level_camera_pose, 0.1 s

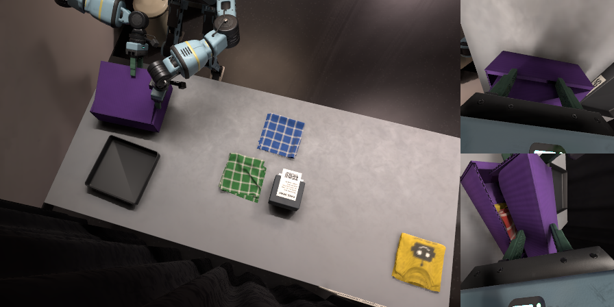R -449 1195 743, -17 59 -79, -13 -81 -58, 52. L -342 1236 644, -20 98 4, -27 -1 -96, 79. Base. Camera 2142, -4 95 30, 100 4 0
R388799436483559421487419442052 L414809411480598504473499404079 B500500500

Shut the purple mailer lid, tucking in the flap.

R388800436482559422487420442051 L414811411480598503473498404079
